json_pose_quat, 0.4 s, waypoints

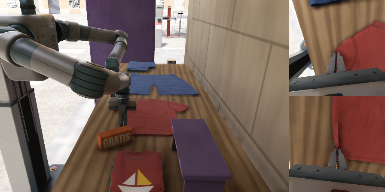R 496 -128 14, 0 0 -100, 100 1 0, 5. L 400 179 15, 0 0 -100, 100 1 0, 5. Base. Camera 631 -1077 593, -3 92 -38, 100 4 1
{"right": {"position": [0.496, -0.128, 0.014], "rotation": [0.001, 0.702, 0.712, -0.002], "gripper": 0.005}, "left": {"position": [0.400, 0.179, 0.015], "rotation": [0.001, 0.702, 0.712, -0.002], "gripper": 0.005}, "base": [0.000, 0.000, 0.000]}

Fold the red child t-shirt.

{"right": {"position": [0.500, -0.128, 0.023], "rotation": [-0.003, 0.702, 0.712, -0.008], "gripper": 0.007}, "left": {"position": [0.410, 0.180, 0.049], "rotation": [-0.007, 0.702, 0.712, -0.009], "gripper": 0.006}}
